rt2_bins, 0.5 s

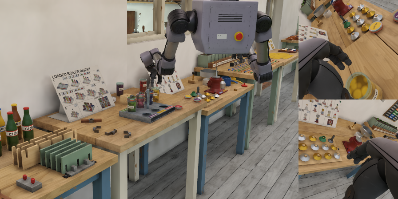R 496 -329 317, 6 0 -100, 100 0 6, 96, tips 15 -12 123, 26 105 124, 5 106 125, -16 106 122, -40 102 103. L 627 206 132, 0 0 -100, -71 71 0, 70, tips 15 -4 124, 24 -89 125, 5 -89 125, -11 -40 66, -27 -38 59. Base. Camera -1737 719 709, 94 -19 -28, -19 -98 2

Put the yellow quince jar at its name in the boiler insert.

0 128 128 128 128 128 128 0 128 128 128 128 128 128 128 128 128 128 128 128 128 128 128 128 129 94 128 128 128 120 128 122 128 128 135 128 128 134 128 128 128 128 128 128 128 128 128 128
